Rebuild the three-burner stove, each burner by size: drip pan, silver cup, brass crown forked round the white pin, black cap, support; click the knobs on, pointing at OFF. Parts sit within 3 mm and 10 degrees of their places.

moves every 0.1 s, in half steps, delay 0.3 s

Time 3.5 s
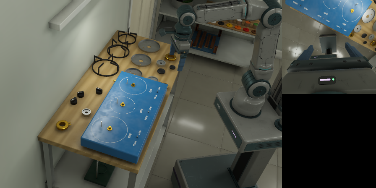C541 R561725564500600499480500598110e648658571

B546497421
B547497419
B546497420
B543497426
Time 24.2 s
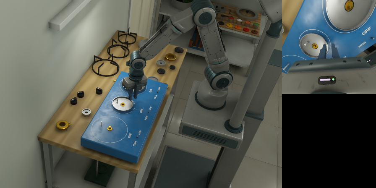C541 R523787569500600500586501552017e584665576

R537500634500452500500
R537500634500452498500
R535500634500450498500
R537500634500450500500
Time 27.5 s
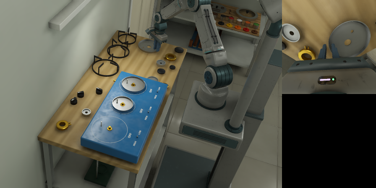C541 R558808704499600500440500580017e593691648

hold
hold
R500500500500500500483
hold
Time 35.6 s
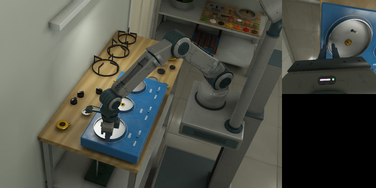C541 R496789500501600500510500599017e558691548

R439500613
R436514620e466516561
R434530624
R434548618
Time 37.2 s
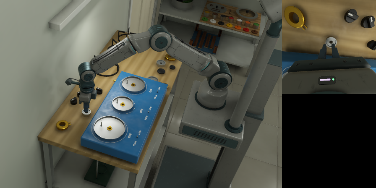C541 R467801553500600500510500599017e542703574

R500502502
R500504504
R499512508
R497520510
R497526510
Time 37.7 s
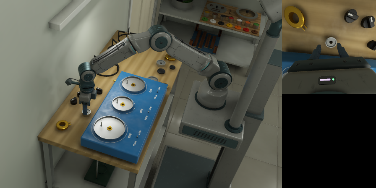C541 R467801553500600500510500599055e542703574

R497528506
R500526504
R502524502
R500514500
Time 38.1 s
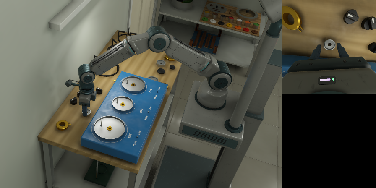C541 R466806554500600500510500599055e541705574

R500508500
hold
hold
hold
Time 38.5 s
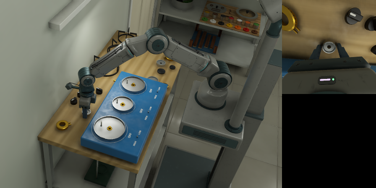C541 R466810555500600500510500599055e540707574

R500500500500500500460
R500500500500500500460
R500500500500500500460
R500500500500500500490
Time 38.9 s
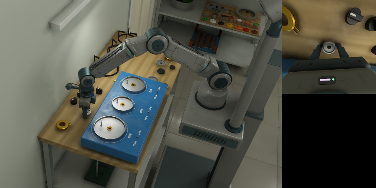C541 R467810555500600500510500599043e540707574

R500500500498500500490
R500500500498500500490
hold
hold
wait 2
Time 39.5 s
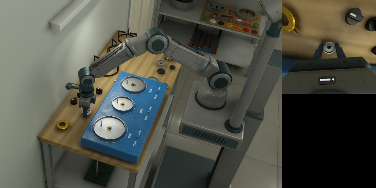C541 R466810555500600499510501599043e540707575

R502490500
R502476500
R502448500
R508422501
R528404503
R554400505502498500500
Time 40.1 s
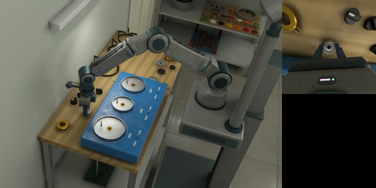C541 R467805555500600499510501599043e541704575

R588412506502496500500
R614428507500496500500
R630456509500494500500
R632482511
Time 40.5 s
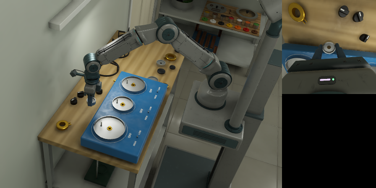C541 R477786556500600500509500600043e553688576

R616500509500496498500
R590508507
R556522503500498498500
R528534503
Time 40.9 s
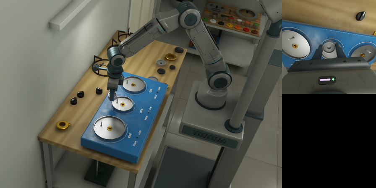C541 R503780558499600500506500600043e572672579

R508532501
R502520500
R500508500
hold
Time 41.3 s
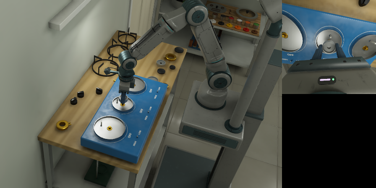C541 R511786558500600500505500600043e575670579

R500500500
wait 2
R500502500
R498506500
R500508500498500498500
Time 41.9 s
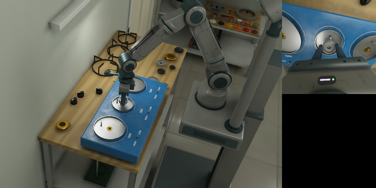C541 R511787558500600500505500600043e574671578

R500508500
R500510500
R500510500
R500510500
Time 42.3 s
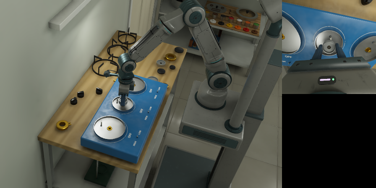C541 R511788558501600499505501600043e573671579

R500508500
R500508500
R500508500
R500506500
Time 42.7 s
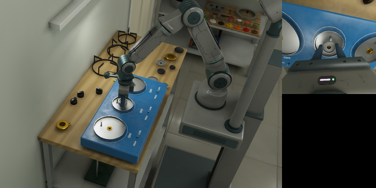C541 R510790558501600499505501600043e571672579

hold
hold
hold
R500500500500500500524
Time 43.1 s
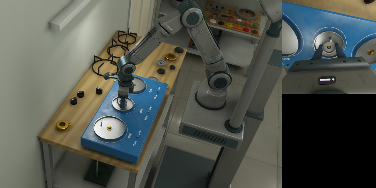C541 R510792558501600499505501600043e571673578

hold
hold
hold
R502494500
R502484500
